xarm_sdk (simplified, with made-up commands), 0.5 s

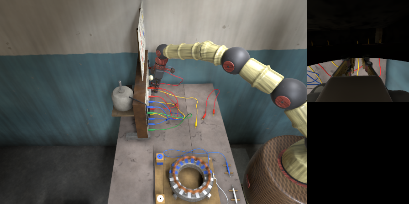R 723 -496 85, 21 3 -98, 10 -100 -1, 18. Base. Camera 596 461 984, 10 -68 -73, -99 -11 -3
arm.set_servo_cartesian([722.5, -495.6, 84.8, -179.3, -12.0, 5.5])
arm.set_gripper_position(114)
base.move(0.0, 0.0, 0.0)

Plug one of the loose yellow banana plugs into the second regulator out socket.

arm.set_servo_cartesian([708.3, -495.8, 75.3, -179.3, -11.9, 5.5])
